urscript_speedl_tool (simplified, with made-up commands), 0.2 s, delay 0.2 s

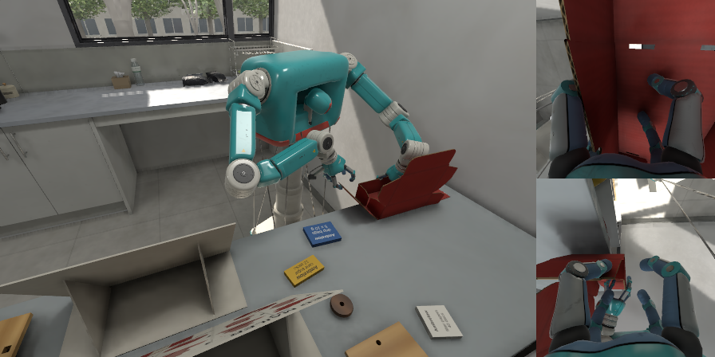R 281 524 755, 53 83 18, 33 -39 86, 54, tips 0 -33 123, 34 0 123, 0 34 123, -34 0 123. L 504 609 809, -5 97 24, 91 15 -40, 79, tips 0 47 123, 48 0 123, 0 -46 123, -34 0 122. Base. Camera 630, 0 57 82, 100 0 0

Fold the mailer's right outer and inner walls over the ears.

right: speedl(in_tool([0.134, -0.080, -0.049, -0.01, -0.04, -0.02]), a=5)
right: rq_move(149)
right: set_thumb([0.000, 0.005, 0.005])
right: set_index([-0.005, 0.000, 0.000])
right: set_middle([0.000, -0.005, 0.002])
right: set_ring([0.007, 0.000, 0.000])
left: speedl(in_tool([0.000, 0.000, 0.000, 0.00, 0.00, 0.00]), a=5)
left: rq_move(100)
left: set_thumb([0.000, 0.000, 0.000])
left: set_index([0.000, 0.000, 0.000])
left: set_middle([0.000, 0.000, 0.000])
left: set_ring([0.000, 0.000, 0.000])
set_base([0.000, 0.000, 0.00])
